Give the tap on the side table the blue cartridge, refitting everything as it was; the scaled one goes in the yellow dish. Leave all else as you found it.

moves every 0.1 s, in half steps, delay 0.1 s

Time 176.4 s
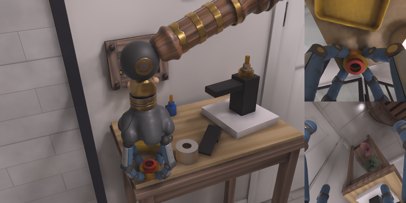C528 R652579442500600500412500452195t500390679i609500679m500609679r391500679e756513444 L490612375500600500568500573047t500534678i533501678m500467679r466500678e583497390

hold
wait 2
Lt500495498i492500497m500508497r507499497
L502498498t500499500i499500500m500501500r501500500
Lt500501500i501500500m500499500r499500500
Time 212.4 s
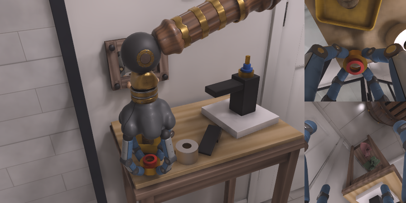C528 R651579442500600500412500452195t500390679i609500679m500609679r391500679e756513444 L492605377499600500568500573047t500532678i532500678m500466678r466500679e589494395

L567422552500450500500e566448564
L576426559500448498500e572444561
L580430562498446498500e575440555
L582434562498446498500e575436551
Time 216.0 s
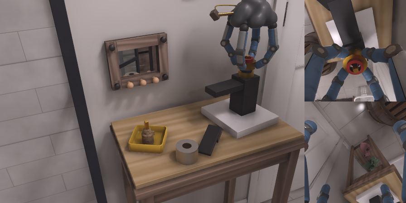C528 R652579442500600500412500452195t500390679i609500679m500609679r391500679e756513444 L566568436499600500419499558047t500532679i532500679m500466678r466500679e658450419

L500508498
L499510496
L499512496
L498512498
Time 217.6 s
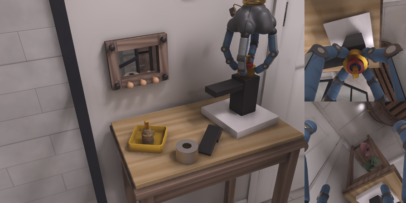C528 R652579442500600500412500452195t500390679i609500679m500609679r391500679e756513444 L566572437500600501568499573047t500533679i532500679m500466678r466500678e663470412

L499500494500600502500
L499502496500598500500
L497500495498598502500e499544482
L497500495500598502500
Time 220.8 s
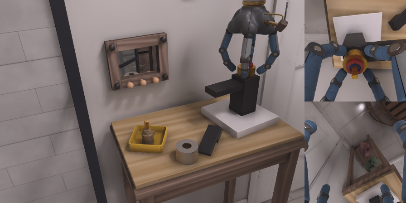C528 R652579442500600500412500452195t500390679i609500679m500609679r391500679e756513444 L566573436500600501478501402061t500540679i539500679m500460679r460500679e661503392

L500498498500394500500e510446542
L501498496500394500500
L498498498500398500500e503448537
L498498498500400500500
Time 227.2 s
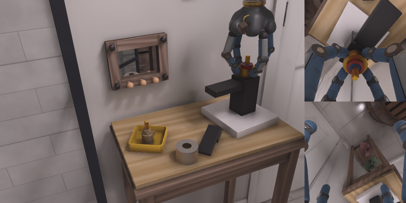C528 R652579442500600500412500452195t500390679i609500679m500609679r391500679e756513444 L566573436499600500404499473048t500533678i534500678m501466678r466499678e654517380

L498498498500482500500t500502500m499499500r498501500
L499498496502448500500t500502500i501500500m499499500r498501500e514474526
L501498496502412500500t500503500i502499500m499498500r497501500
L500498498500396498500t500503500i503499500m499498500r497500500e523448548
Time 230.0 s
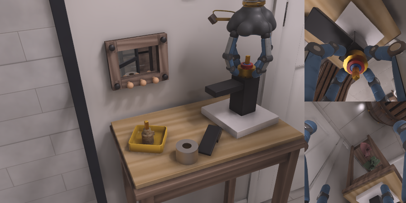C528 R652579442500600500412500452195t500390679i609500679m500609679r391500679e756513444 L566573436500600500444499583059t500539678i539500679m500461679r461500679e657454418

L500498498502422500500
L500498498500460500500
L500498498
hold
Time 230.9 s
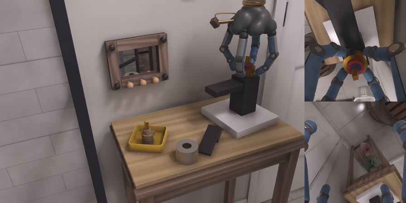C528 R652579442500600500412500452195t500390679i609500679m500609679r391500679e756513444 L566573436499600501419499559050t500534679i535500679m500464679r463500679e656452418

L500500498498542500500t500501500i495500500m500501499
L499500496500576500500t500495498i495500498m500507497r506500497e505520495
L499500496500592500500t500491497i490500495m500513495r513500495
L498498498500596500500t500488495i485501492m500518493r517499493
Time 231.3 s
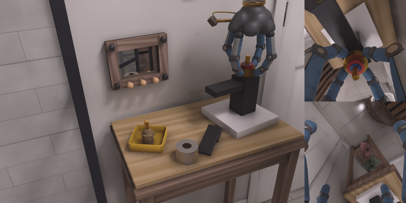C528 R652579442500600500412500452195t500390679i609500679m500609679r391500679e756513444 L566573436500600501449499586048t500534679i533499679m499466678r465501679e658456417

L500498498500598500500i486501493m501516493r517499493e507528491
L501498496500598500500
L501498496500598500500
L499498496500598502500e506536487
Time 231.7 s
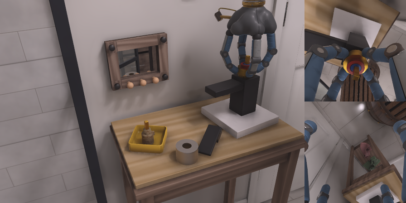C528 R652579442500600500412500452195t500390679i609500679m500609679r391500679e756513444 L566573436500600500521500598047t500533678i532500678m500467678r466500678e661463415

L499498496500598502500
L499498496500598500500
L499498496500598500500e502538486
L499498496500598500500
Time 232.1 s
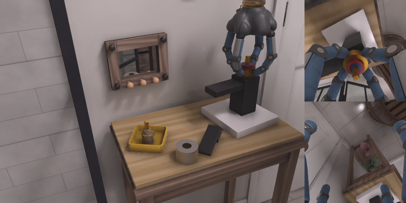C528 R652579442500600500412500452195t500390679i609500679m500609679r391500679e756513444 L566573436500600500582500557047t500533678i533500678m501467678r466500678e663471411

L499498496500598500500
L499498496500598502500e503540480
L499498496500598502500
L499498496500600500500t500489495m498516493r514500494
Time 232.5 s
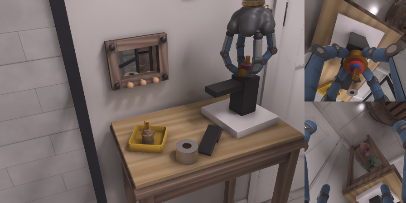C528 R652579442500600500412500452195t500390679i609500679m500609679r391500679e756513444 L566573437500600500599500485047t500533678i533500678m501467678r466500678e664480406

L499498496500602500500e495546477
L499498496500602502500
L499498496500602502500e494548473
L497498495500602500500
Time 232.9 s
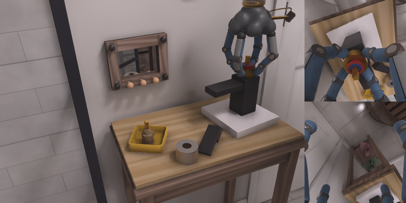C528 R652579442500600500412500452195t500390679i609500679m500609679r391500679e756513444 L567574436499600500560500420046t500533678i533499678m500467678r466500678e664491400

L497498495500602500500e486548470
L497498495500604500500
L497498495500606500500e481552465
L499498496502606500500
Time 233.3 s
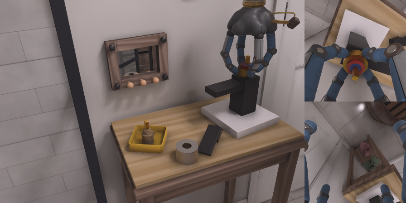C528 R652579442500600500412500452195t500390679i609500679m500609679r391500679e756513444 L567574436500600500484500401047t500533678i533499678m500467678r466500678e662502392

L499498496502608500500e477550462
L498498498500608500500
L498498498500608502500e467548461
L498498498502594500500
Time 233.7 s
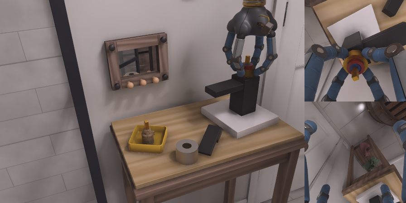C528 R652579442500600500412500452195t500390679i609500679m500609679r391500679e756513444 L567574436499600500417499445047t500533678i532499678m500467678r466500678e656514383

L498498498502552500500
L498498498500516500500i487502494m500516493r515501493
hold
hold
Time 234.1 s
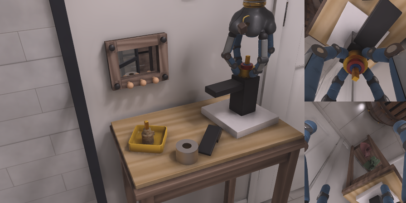C528 R652579442500600500412500452195t500390679i609500679m500609679r391500679e756513444 L566574436499600500403499476047t500533678i532499678m500467678r466500678e654517380

L498498498502494500500t500493497i491501497m499511496r510500496
L498498498502490500500t500498499i498500499m500503499r502500499
L498498498500490500500t500501500i500499500m499499500r499500500
L498498498500482500500t500501500i501499500m499499500r498501500e504486515
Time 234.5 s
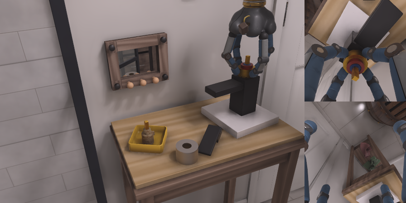C528 R652579442500600500412500452195t500390679i609500679m500609679r391500679e756513444 L566574436499600501404500472048t500534678i534500678m501466679r465500678e654516381

L498498498500448500500t500502500i501500500m499498500r498501500
L498498498502412500500t500503500i502500500m499498500r498501500e522456542
L501498496500396500500t500503500i503500499m499498499r498500500
L502498498500394500500r498500500e519446547
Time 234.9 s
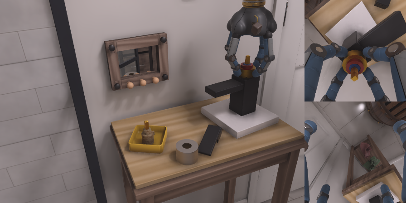C528 R652579442500600500412500452195t500390679i609500679m500609679r391500679e756513444 L566574436499600501428500430054t500537678i536500679m500463679r463501679e659508388

L500498498500394500500t500501500i502500500m500498500
L498498498500394500500t500501500e512444542
L498498498500396500500t500501500i502500500r499499500
L500498498500398500500t500501500i501500500e507448537
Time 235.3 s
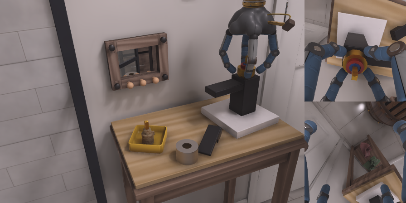C528 R652579442500600500412500452195t500390679i609500679m500609679r391500679e756513444 L566574436500600500502500400057t500539678i538500678m500461678r462501679e663496396

L499498496500398500500m500499500
L498498498502398500500r499500500e499450534
L498498498500398500500
L500498498500400498500
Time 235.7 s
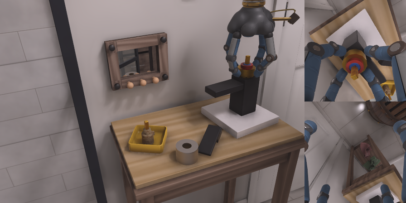C528 R652579442500600500412500452195t500390679i609500679m500609679r391500679e756513444 L566574436500600501572501431059t500539678i539500678m500461679r461500679e664485404

L501498496500400500500e494452527
L499498496500398500500
L498498498502400500500i501500501
L500500498500402500500e489460523
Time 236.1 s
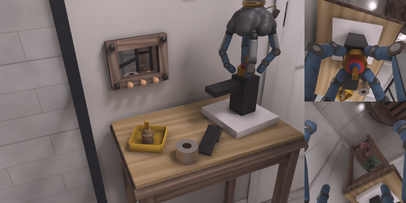C528 R652579442500600500412500452195t500390679i609500679m500609679r391500679e756513444 L566574436500600501600500501059t500539678i539500678m500460679r460500679e663476409

L500498498500402498500
L498496498500404500500
L499498496500404500500e488464516
L501500496502404500500
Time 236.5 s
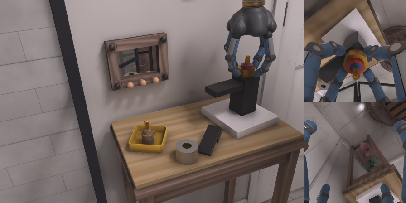C528 R652579442500600500412500452195t500390679i609500679m500609679r391500679e756513444 L566574436500600500572500569059t500539678i540500679m500460679r460500679e661467413

L500498498502404500500
L499498496500404500500e482466516
L499498496500402498500
L500498498500402498500
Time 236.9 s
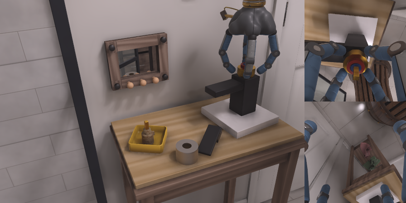C528 R652579442500600500412500452195t500390679i609500679m500609679r391500679e756513444 L566574436500600501506499600059t500539678i540500679m500460679r460500679e659459416

L500498498500404500500e486474510
L498498498500404500500
L501498496500404500500e482474510
L500498498500422500500
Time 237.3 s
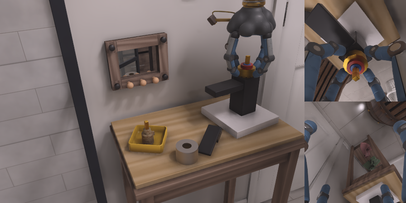C528 R652579442500600500412500452195t500390679i609500679m500609679r391500679e756513444 L566574436500600501436499577059t500539679i540500679m500460679r460500679e656452418

L500498498500462500500
L498500498500490500500
hold
hold
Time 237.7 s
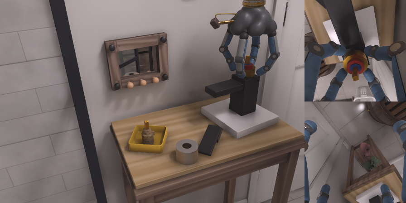C528 R652579442500600500412500452195t500390679i609500679m500609679r391500679e756513444 L566574436500600500418499557059t500539679i540500679m500460679r460500679e656451419

L499498496500504500500t500496500i495500500m500504500r505500500
Lr510500500
L498498498502504500500t500496500i494500499m500504500r505500500
L500498498502510500500t500496501i494500500m500504501r499500500
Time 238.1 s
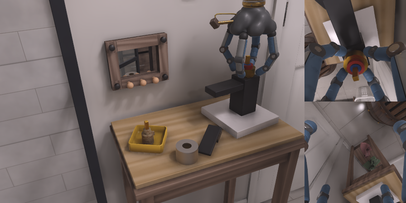C528 R652579442500600500412500452195t500390679i609500679m500609679r391500679e756513444 L566574436500600500419499559053t500536678i536500679m500464679r464500679e656451419

L499500496500542500500t500496500i495500500m500501500r499500499
L499500496498576500500t500498499i496500498m500504498r506500498e505522495
L500500498500592500500t500492495i487501493m500514493r518500493
L500500498500594500500t500485492i479501489m500523489r527499488
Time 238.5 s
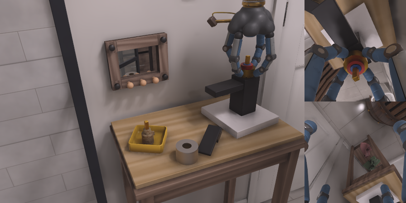C528 R652579442500600500412500452195t500390679i609500679m500609679r391500679e756513444 L566574436500600500449499586049t500534679i533499679m500465678r465501679e657455417

L501498496500594502500t500483492i476501488m500525488r528499487e507530491
L501498496500594502500
L499498496500596500500m499523489
L499498496500598500500i476500488m498523489e504534488
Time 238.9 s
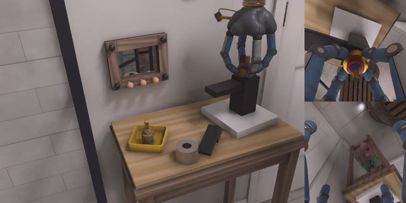C528 R652579442500600500412500452195t500390679i609500679m500609679r391500679e756513444 L566574436499600500519500598046t500533678i532500678m501467678r467500678e660462415

L499498496500598500500
L499498496500598500500
L499498496500598502500e506538485
L499498496500598502500
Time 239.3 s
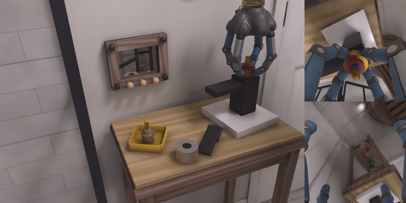C528 R652579442500600500412500452195t500390679i609500679m500609679r391500679e756513444 L566574437500600500581500558046t500533678i532500678m501467678r467501678e662470412

L499498496500600500500
L499498496500600500500e501540482
L499498496500598502500
L499498496500598502500
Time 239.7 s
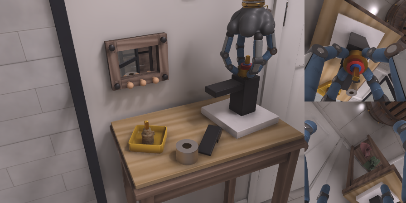C528 R652579442500600500412500452195t500390679i609500679m500609679r391500679e756513444 L566574437500600500599500486046t500533678i532500678m501467678r467500678e664479407

L499498496500596500500e497542477
L497498495500582500500
L497498495502566500500t500484492m497523488
L497498495502560500500e494528487
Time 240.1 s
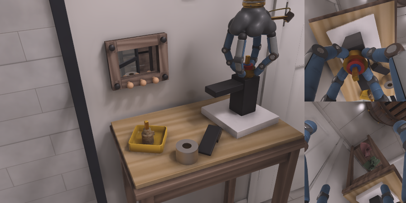C528 R652579442500600500412500452195t500390679i609500679m500609679r391500679e756513444 L567574436500600500569500428046t500533678i532500678m501467678r467500678e664488402

L497498495500558500500
L497498495500556502500
L497498495500556500500
L497498495500556500500e490524486
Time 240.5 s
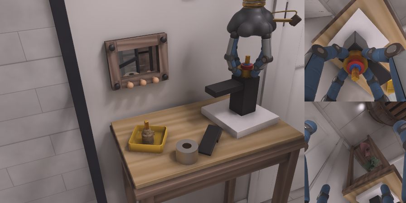C528 R652579442500600500412500452195t500390679i609500679m500609679r391500679e756513444 L567574436500600500531500405046t500533678i532499678m500467678r466501679e663495398

L497498495502558500500
L497498495502558500500i477503488r526497487
L496498497500558500500e488526484
L496498497500558500500i477506488m503524488r526494487
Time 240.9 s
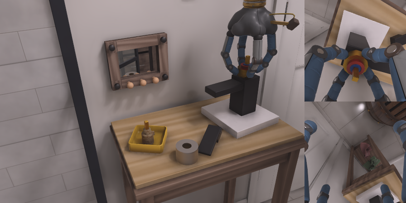C528 R652579442500600500412500452195t500390679i609500679m500609679r391500679e756513444 L567574436500600500488500401046t500532678i531496678m496467678r466503679e662500394

L496498497500558500500i478508488
L496498497500560500500i477511488m507524488r526490487e484526482
L498498498502558500500i477515488m510523488r525486487
L498498498502546500500i476518488m512523489r524483488
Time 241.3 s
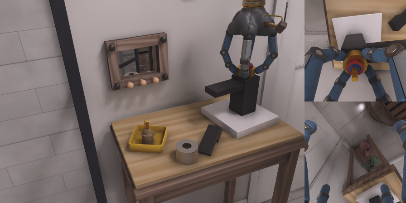C528 R652579442500600500412500452195t500390679i609500679m500609679r391500679e756513444 L566574436500600500448500414045t500532678i532491677m492467677r468508678e660506389

L500498498500486500500i476521488m513523489r524481488
Li476523487m514523488r523479487
L501498496500494500500
Lm509523488r522483488
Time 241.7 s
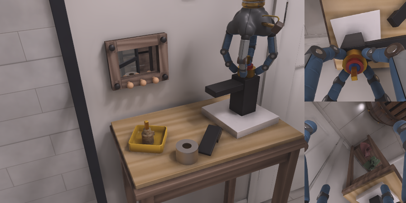C528 R652579442500600500412500452195t500390679i609500679m500609679r391500679e756513444 L566574437500600500451500413046t500533678i534495678m497467678r469501678e660506390

Lm509522489r520495490
L501498496500500500500r520499491
Lm510521490
hold
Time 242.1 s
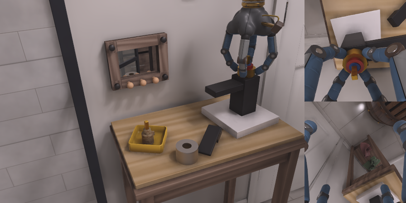C528 R652579442500600500412500452195t500390679i609500679m500609679r391500679e756513444 L566574437500600499452499412046t500534678i535497679m498469677r470495677e660505390

hold
Lt500486494i477508490m508515493r515499494
L501500492502504500500t500495498i492504497m503505498r505500498
L501502490502506500500t500501500i501500500m500499500r499500500
Lt500501500
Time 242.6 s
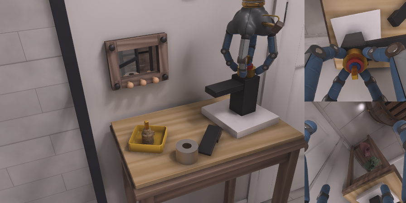C528 R652579442500600500412500452195t500390679i609500679m500609679r391500679e756513444 L566574437499600500450500413048t500535678i535495679m497467678r468495678e660506390

Lt500502500i502502500m501499499r499500499
Lt500503500i502501500m501499499r499500499
Lt500506500i506501500m502494500r494501500
Lt500511500i511502500m503487500r485504500
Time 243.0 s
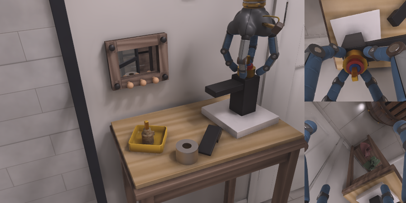C528 R652579442500600500412500452195t500390679i609500679m500609679r391500679e756513444 L566574436499600500449500414056t500539678i538497679m498464678r465495678e660506389

Li510503500m503486500r485505500
Lt500506500i507502500m501491501r490503501
Lm500497501r497501501
Lr500501501
